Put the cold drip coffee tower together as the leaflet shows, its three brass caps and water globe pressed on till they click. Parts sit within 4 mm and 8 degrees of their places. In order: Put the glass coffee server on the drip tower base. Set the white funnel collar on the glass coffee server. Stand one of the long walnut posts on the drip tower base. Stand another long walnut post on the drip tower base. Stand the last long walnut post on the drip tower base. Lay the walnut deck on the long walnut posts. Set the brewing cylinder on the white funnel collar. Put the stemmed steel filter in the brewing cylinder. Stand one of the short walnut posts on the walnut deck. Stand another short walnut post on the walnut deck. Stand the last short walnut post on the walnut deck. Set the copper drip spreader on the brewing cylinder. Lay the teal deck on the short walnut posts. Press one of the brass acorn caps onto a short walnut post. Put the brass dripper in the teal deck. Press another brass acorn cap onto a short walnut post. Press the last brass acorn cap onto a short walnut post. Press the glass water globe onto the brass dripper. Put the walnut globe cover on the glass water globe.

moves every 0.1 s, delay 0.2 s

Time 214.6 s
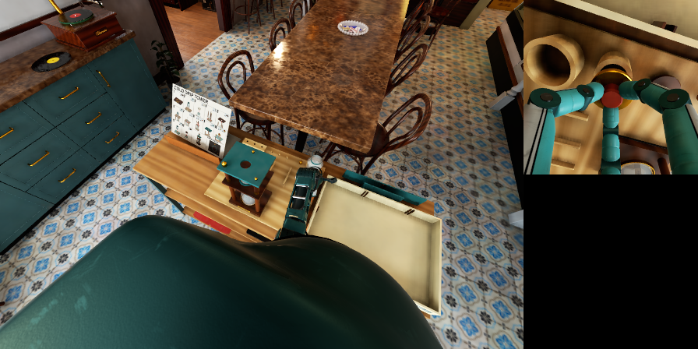C558 R554702354504600506436507424019t500483651i516509652m485509651e519639276 E538559

R494455498512500495500t500520489i474484482m524486484
R491450498514499495500
R488448497515498495500
R486448498514498495500
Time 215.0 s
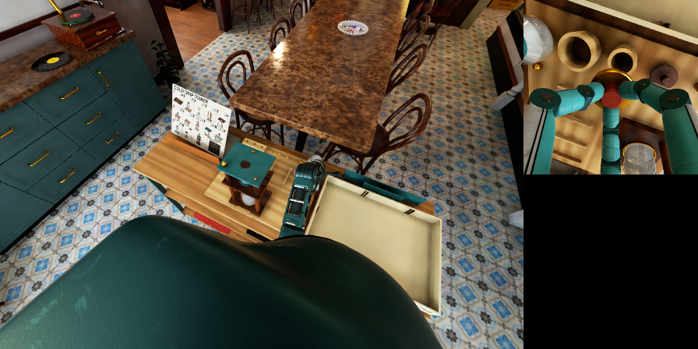C558 R553685354510598519437521425018t500483651i516509651m485508651e517641269 E538559

R483449499513498496500
R480451499511497497500
R477452499509496498500
R474453498506496499500
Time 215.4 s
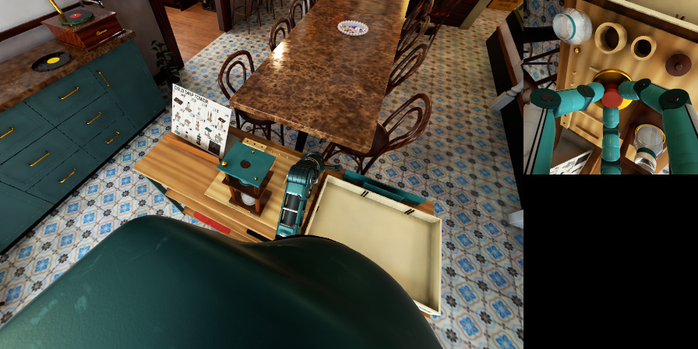C558 R546663354515591538441540430018t500483651i516509651m485508651e513644261 E538559

R471454499504495500500
R469456499501494500500
R465459499498493501500
R462462499496492502500
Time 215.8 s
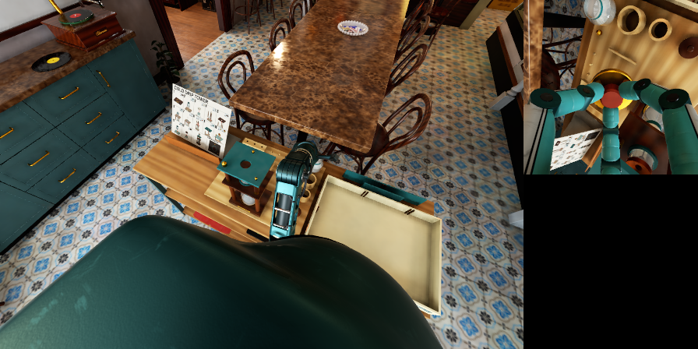C558 R535644354514587547446547430018t500483651i516509651m485508651e511644263 E538559

R459466500493491502500
R456469500491490502500
R453474500488489502500i474484482
R450479500486488501500i474484482
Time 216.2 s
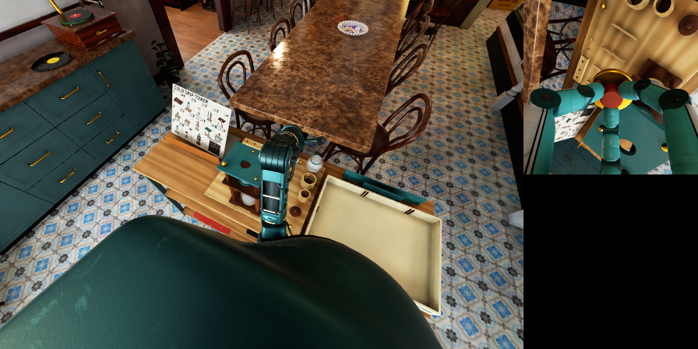C558 R519629353507590542454541421018t500483651i516509651m485508651e508639275 E538559

R450486500485488500500i474484481
R452494500485489500500i474484481
R458503500486490500500i474484481
R465509499487491499500i474484482
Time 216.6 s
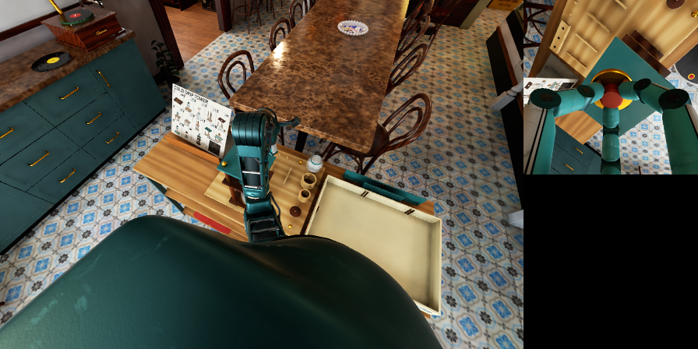C558 R499622352501597525468524408018t500483651i516509651m485508651e499630291 E538559

R476514499489494499500i474484482
R486515500492497499500i474483482
R494510500i474483482
Ri474483481
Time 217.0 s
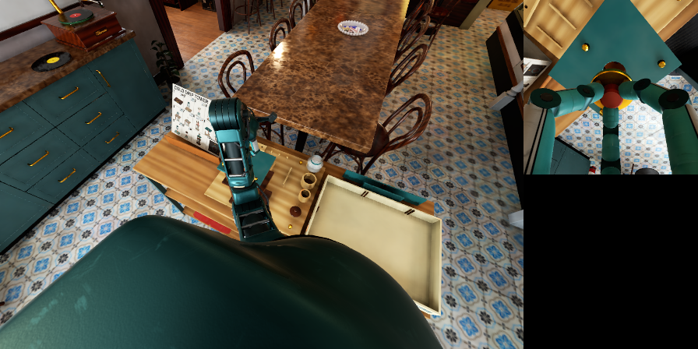C558 R486626351501600508478508403018t500483651i516509651m485508651e492625296 E538559

Ri474483481
Ri474483481
R500500500i474483481
R500504500i474483481
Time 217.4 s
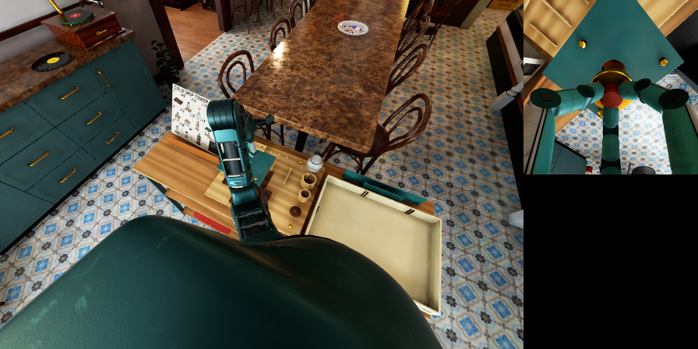C558 R485628351501600506479506403018t500483651i516509651m485508651e491626295 E538559

R500508500499500499500i475483481
R500509500i475483481
R500509500i475483481
R500508500i475483481
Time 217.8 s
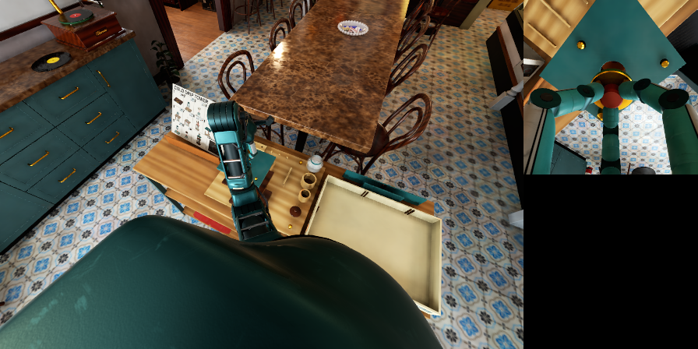C558 R485630351502600505479505402018t500483651i516509651m485508651e492626294 E538559

R501509500i475483481
R501512500i475483481
R500515500i475483481
R500515500i475483481
